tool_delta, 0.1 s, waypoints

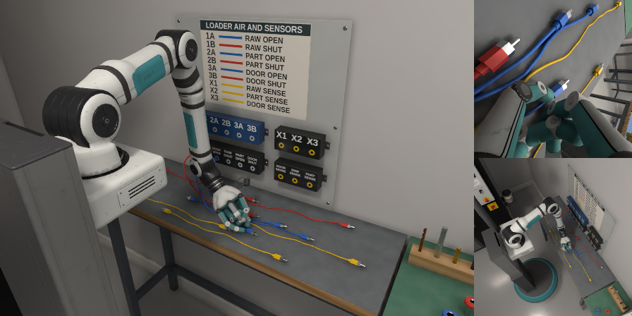R 0 745 941, 55 68 -48, -46 -23 -86, 20, tips 0 -12 142, -13 4 120, 15 22 108, -9 12 146, 20 7 92. Base. Camera 1646, -2 46 89, 100 4 0

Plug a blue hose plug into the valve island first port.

R500500495500500500501t500500500i499500498m500500500r499501500l500500501 B500500500
